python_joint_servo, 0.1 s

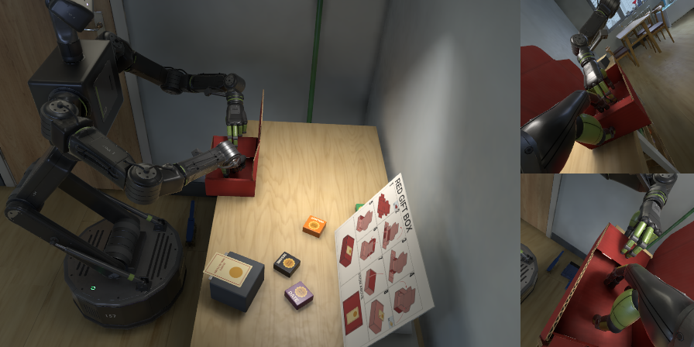R joints 74 33 -90 83 105 -50 -47, 494 -58 797, 0 1 -100, 8 100 1, 59, tips 16 7 124, 23 82 125, 6 81 125, -10 41 65, -21 39 59. L joints 38 30 -31 87 89 -75 -56, 489 96 832, 3 -31 -95, -12 94 -31, 39, tips 14 -36 125, 22 -88 126, 4 -92 127, -10 -38 59, -21 -38 55. Torso joints 367. Base. Camera 641 -1244 1888, -2 74 -67, 100 5 2
right.servo_j([1.290, 0.583, -1.578, 1.451, 1.824, -0.875, -0.817])
right.gripper.move(0.059)
right.move_thumb(0.016, 0.007, 0.124)
right.move_index(0.023, 0.082, 0.125)
right.move_middle(0.006, 0.081, 0.125)
right.move_ring(-0.010, 0.041, 0.065)
right.move_little(-0.021, 0.039, 0.059)
left.servo_j([0.655, 0.516, -0.533, 1.519, 1.545, -1.315, -0.976])
left.gripper.move(0.039)
left.move_thumb(0.014, -0.036, 0.125)
left.move_index(0.022, -0.088, 0.126)
left.move_middle(0.004, -0.092, 0.127)
left.move_ring(-0.010, -0.038, 0.059)
left.move_little(-0.021, -0.038, 0.055)
torso.move(0.367)
base.move(0.000, 0.000, 0.000)

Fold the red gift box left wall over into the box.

right.servo_j([1.266, 0.583, -1.577, 1.438, 1.832, -0.866, -0.844])
right.gripper.move(0.057)
right.move_thumb(0.015, 0.011, 0.124)
right.move_middle(0.006, 0.083, 0.126)
left.servo_j([0.765, 0.496, -0.630, 1.514, 1.434, -1.384, -0.874])
left.gripper.move(0.024)
left.move_thumb(0.013, -0.047, 0.121)
left.move_index(0.021, -0.085, 0.127)
left.move_middle(0.004, -0.091, 0.127)
left.move_little(-0.021, -0.038, 0.056)
